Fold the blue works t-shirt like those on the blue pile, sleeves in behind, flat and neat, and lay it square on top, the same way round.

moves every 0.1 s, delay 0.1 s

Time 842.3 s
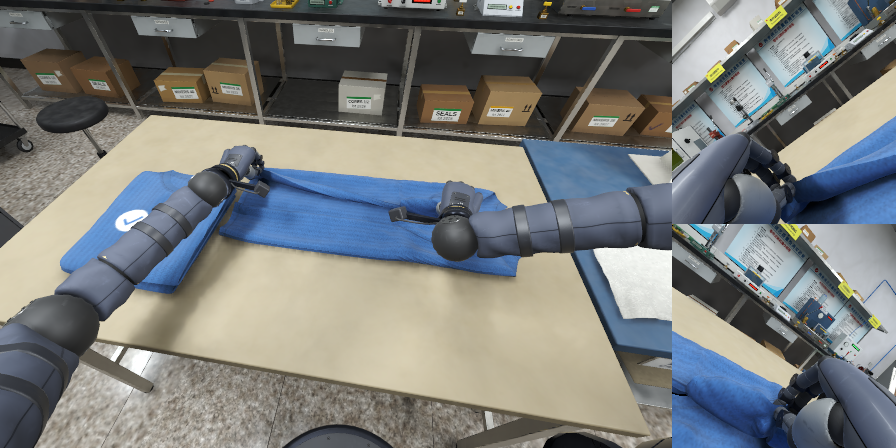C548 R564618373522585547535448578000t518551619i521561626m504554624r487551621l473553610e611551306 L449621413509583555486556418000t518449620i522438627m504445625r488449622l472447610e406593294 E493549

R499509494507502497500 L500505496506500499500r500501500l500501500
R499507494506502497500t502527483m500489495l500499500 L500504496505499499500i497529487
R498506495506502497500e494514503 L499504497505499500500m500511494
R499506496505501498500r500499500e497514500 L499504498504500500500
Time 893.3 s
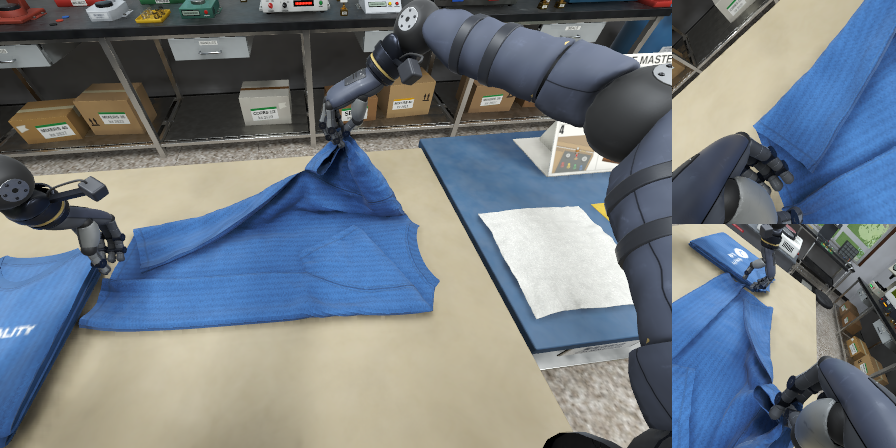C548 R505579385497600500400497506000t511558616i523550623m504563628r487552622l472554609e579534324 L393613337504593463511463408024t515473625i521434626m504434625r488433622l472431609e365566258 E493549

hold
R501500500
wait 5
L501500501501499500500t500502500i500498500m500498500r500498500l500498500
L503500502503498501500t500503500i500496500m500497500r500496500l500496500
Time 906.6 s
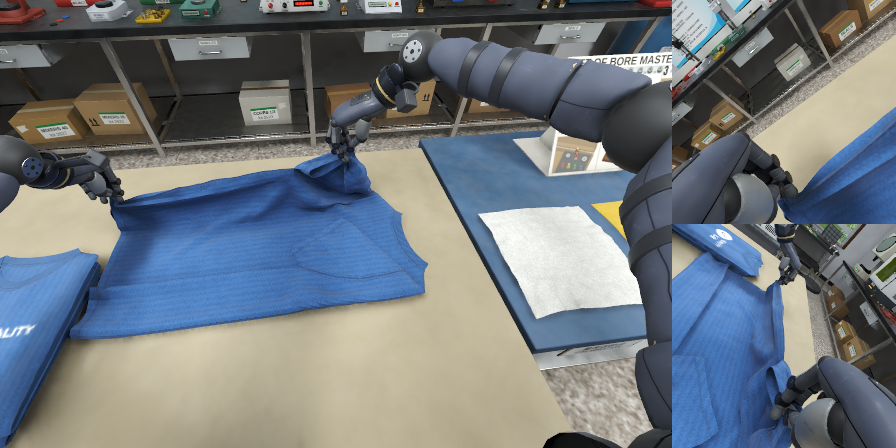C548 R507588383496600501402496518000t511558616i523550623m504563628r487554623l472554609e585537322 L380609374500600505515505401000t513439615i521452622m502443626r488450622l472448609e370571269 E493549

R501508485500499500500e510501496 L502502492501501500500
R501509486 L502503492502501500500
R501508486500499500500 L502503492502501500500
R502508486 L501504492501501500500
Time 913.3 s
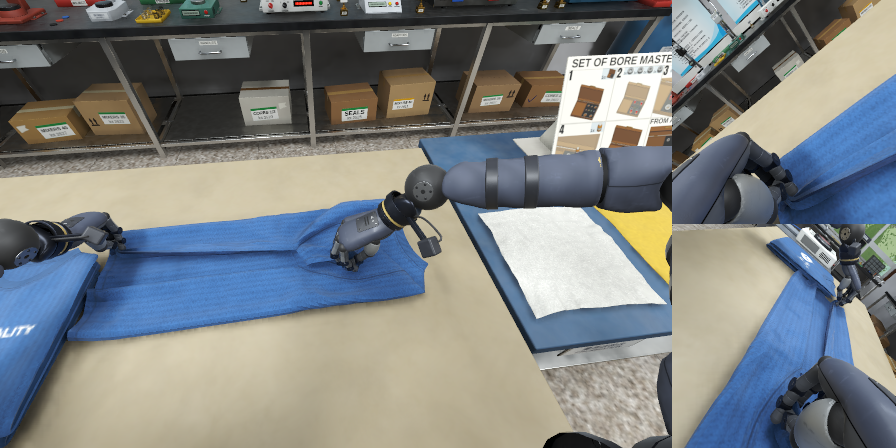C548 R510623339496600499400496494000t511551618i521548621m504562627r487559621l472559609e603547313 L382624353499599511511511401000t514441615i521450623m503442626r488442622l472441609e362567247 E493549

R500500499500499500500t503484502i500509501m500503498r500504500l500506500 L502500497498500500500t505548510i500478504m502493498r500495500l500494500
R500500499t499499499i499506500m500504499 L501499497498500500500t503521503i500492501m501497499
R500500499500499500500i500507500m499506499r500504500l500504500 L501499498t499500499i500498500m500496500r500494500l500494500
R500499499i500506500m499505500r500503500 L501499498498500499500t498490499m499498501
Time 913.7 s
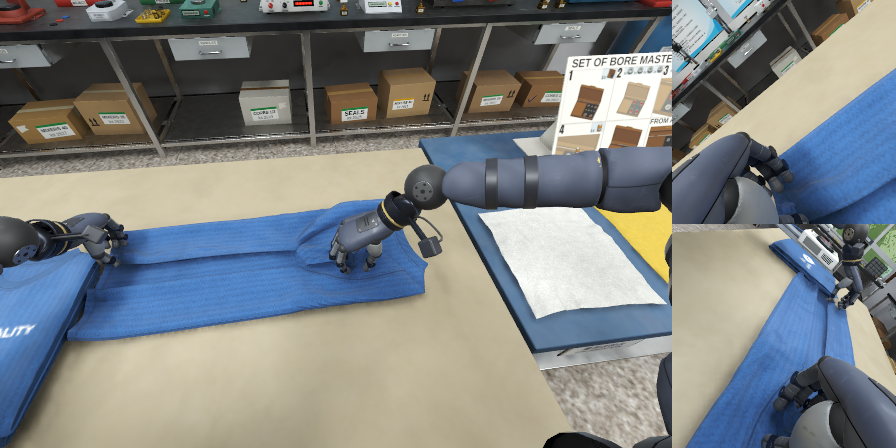C548 R510623339496600499400496493025t517523625i521563625m504563624r488564622l472566609e603547313 L383624352499600508511508401036t517484626i521431626m505435625r488437622l472434609e362567247 E493549

R501494498500501499500i500505500 L502498498498500499500t499490499
R501489497501502498500i500501500m500500501 L502495498497500500500
R502485497501503497500i500498500e500482499 L502493497496500500500
R503484497500504496500i500497500 L503492497496500499500
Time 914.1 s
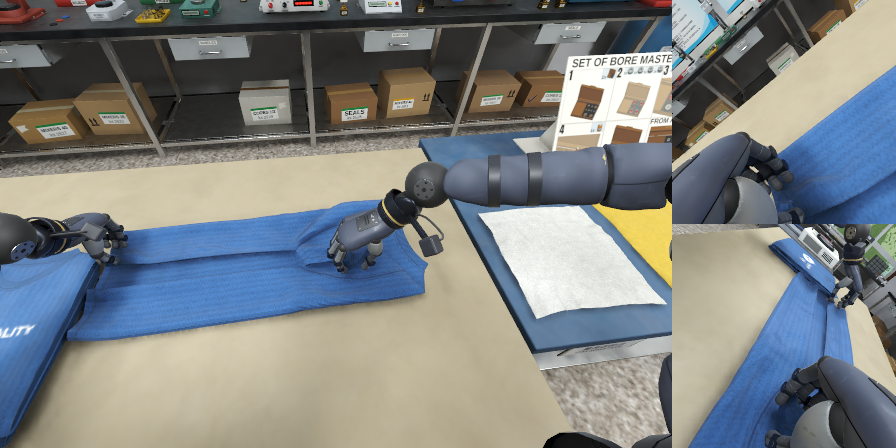C548 R510621338498600500400498494027t515527624i521569625m503568624r488567622l472568609e603545313 L383623351499600505512505401025t516474625i521433626m504433626r488433622l472431609e362567248 E493549

R503484498500504496500 L503492497496500499500
R503486499500506496500 L503491497496500499500t499500500
R505487501499509496500 L504490497496502500500
R506488502499511497500 L505490496496503500500
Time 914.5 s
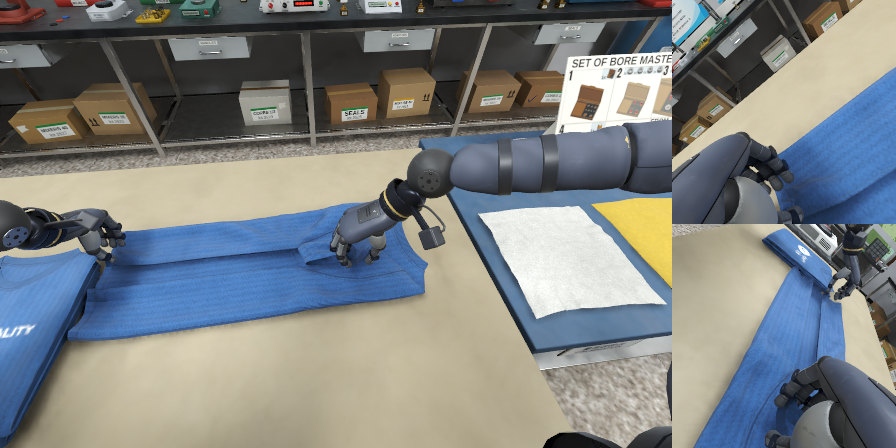C548 R511614337504600500400504501025t515527624i521567625m504567625r488567622l472568609e603538312 L385620349501600499512499401025t515473624i521433626m504433626r488433622l472431609e362566249 E493549

R506489504499512497500 L505490495496504500500
R507489505499512497500 L505491495497505500500
R508490506499512496500e500484496 L505491496497505500500
R509491507500512496500m500499500e500485496 L505490495497504500500
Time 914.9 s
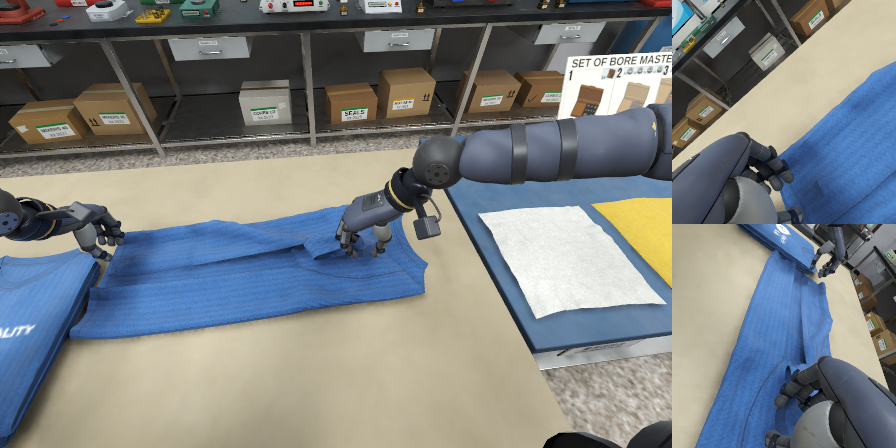C548 R514609338508600497402509518025t515527624i521566625m504567625r488567622l472568609e604532310 L387615347500600493505493400025t515473624i521433626m504433626r488433622l472431609e362565250 E493549

R509493508500511497500e501489496 L505491495498504500500
R509495509499511497500m501499501 L505492496498504500500
R509496509499510497500 L505492497497504499500
R508497510500509497500 L505493497497503499500
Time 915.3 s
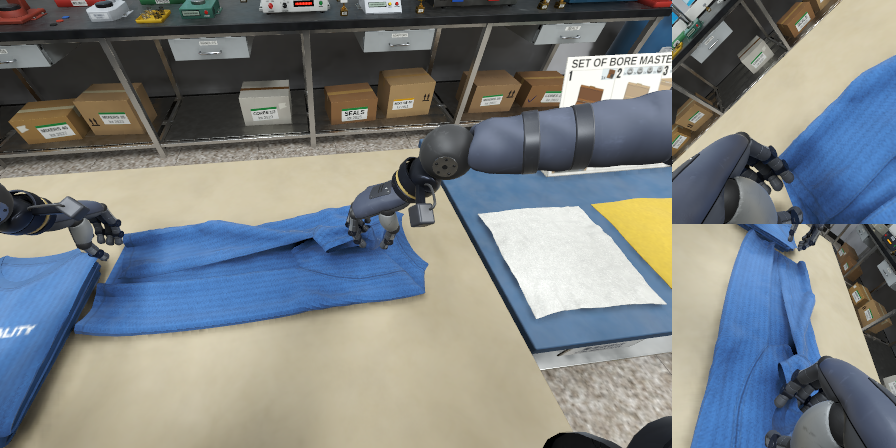C548 R519606342512599494407514535024t515527624i521566625m504567625r488567622l472568609e604527309 L389612345499599490499490401025t515473624i521433626m504433626r488433622l472431609e362564250 E493549

R508498509500508498500m500499500 L504494497498503500500
R507499507500506498500 L503495497499503500500
R504499505500503499500 L502497498
hold
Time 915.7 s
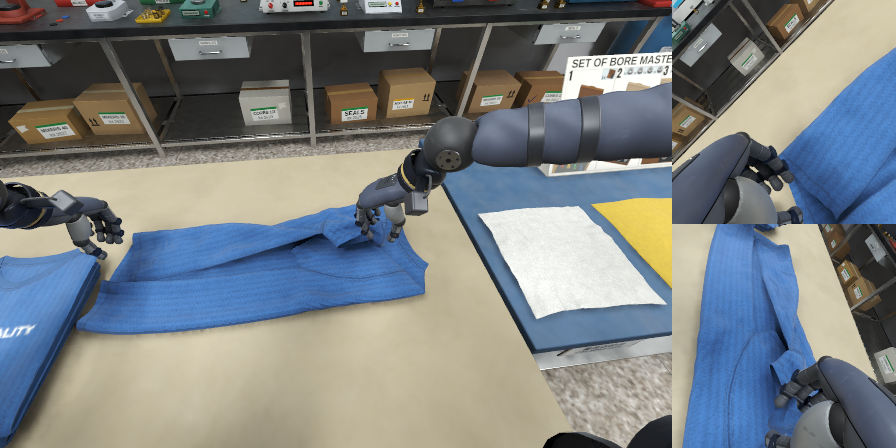C548 R522605345515599492413517546024t515527624i521566625m504566626r488567622l472568609e604525308 L391609343499599486494486401025t515473624i521433626m504433626r488433622l472431609e362563251 E493549

R500500500m500499499
Rr500499500
hold
hold
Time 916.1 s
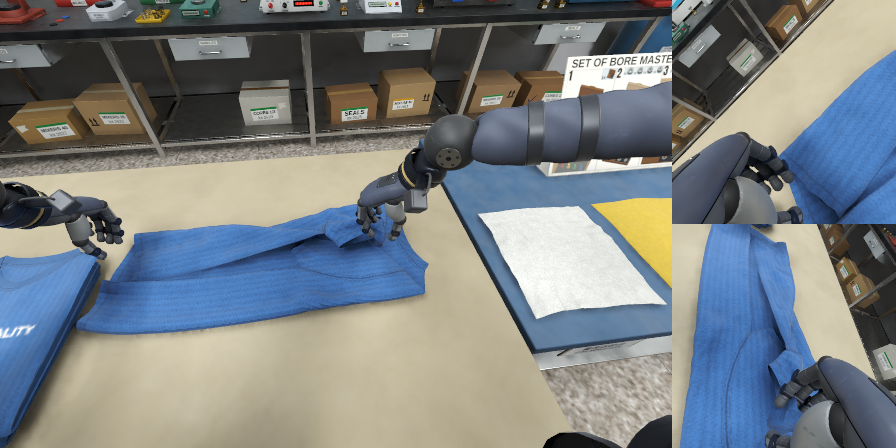C548 R522605346515599492413517547024t515527624i521566625m504566625r488567622l472568609e604525308 L391609343500599486494486401025t515473624i521433626m504433626r488433622l472431609e362563250 E493549

Ri500500501
hold
Rm499500500
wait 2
Ri500500499m500501500
R499501499500500501500t500497500i500503499m501503500r500503500l500503500
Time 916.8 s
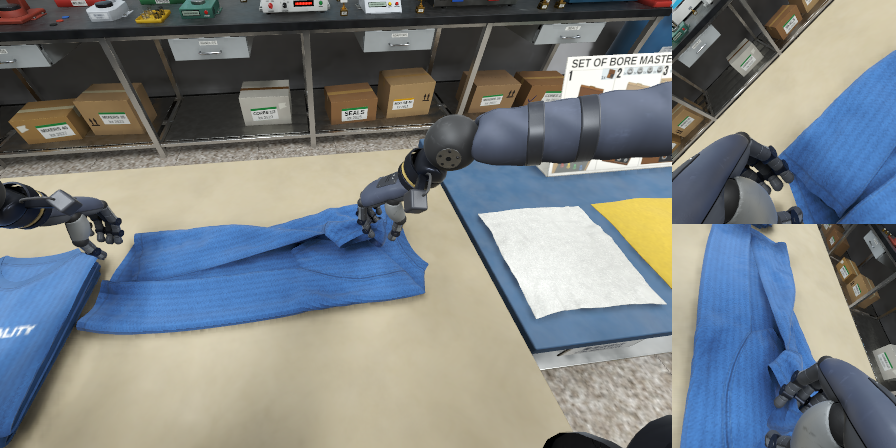C548 R522605346515599492413517547024t515527624i521566626m503566625r488567622l472568609e604525308 L391609343500599486494486401025t515473624i521433626m504433626r488433622l472431609e362563250 E493549

R497503498501500503500
R495506497503500505500t500495500i500505500m500505500r500505500l500505500
R494507497503499506500m500504500l500504500
R494507496503499507500t500495500i500505500m500505500r500505500l500506500
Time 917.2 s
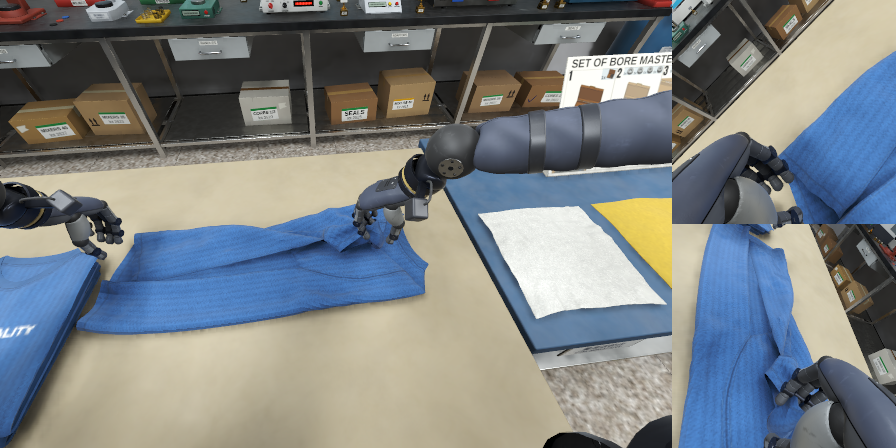C548 R520607345510599495412511547032t515523624i521570625m504570625r488571622l472572609e605527308 L391609343500599486494486401025t515473624i521433626m504433626r488433622l472431609e362563251 E493549

R493507496504499508500i500504500r500504500
R492508496504499508500t500494500i500506500m500505500r500506500l500505500
R492508495504499509500t500496500i500504500r500504500
R492507496504499509500t500494500i500505500m500506500r500505500l500505500
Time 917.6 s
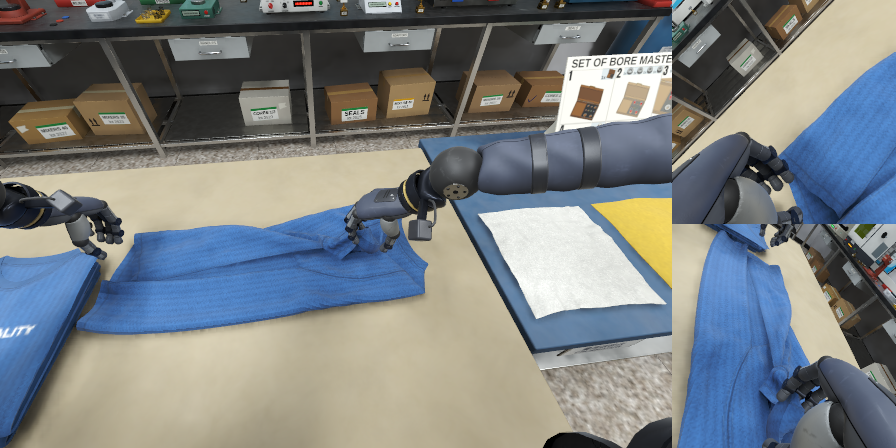C548 R517610344498600501411498545042t515518624i521576625m504575625r488576622l472578609e608531307 L391609343500599486494486401025t515473624i521433626m504433626r488433622l472431609e362563251 E493549

R492507496505498509500m500504500
R492506497505498510500t500495500i500505500m500505500r500505500l500505500
R492505497504499510500t500496500i500504500r500504500
R492504497504499510500t500495500i500506500m500505500r500506500l501503500
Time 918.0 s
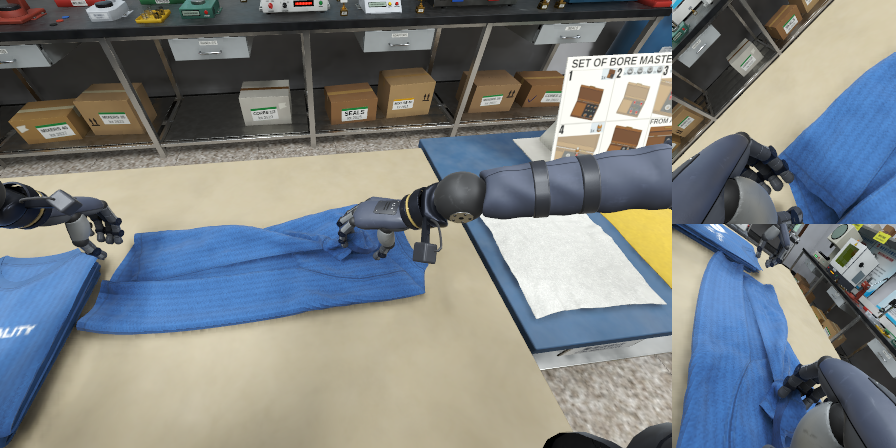C548 R513613343484598508411482543053t515513624i521581625m504581625r488581622l472584609e611537305 L391609343500599486494486401025t515473624i521433626m504433626r488433622l472431609e362563251 E493549

R493503498504499510500m500504500l501502500
R493503499504499509500t500496500m500504500
R493503499504499509500i500502500l500502500
R494502498504499509500r500501500l500503500
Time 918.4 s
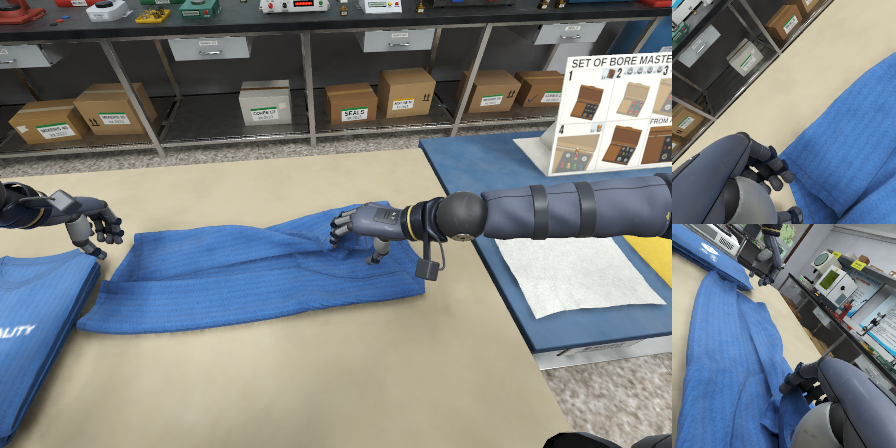C548 R509614342470595513414467540062t515508624i521585625m504586625r488586622l473586609e614547303 L391609343500599486494486401025t515473624i521433626m504433626r488433622l472431609e362563251 E493549

R495502498504499508500
R495501499503499507500
R496501500502499506500
R497501500502499504500
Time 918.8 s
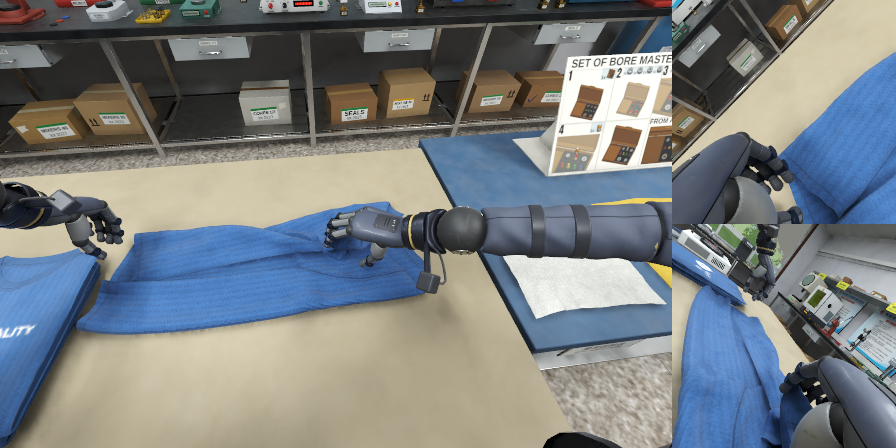C548 R506615342459590518418456536064t515507624i521586625m504586625r487587622l473589609e616556300 L391609343500599486494486401025t515473624i521433626m504433626r488433622l472431609e362563251 E493549

hold
hold
hold
R500499499499500497500
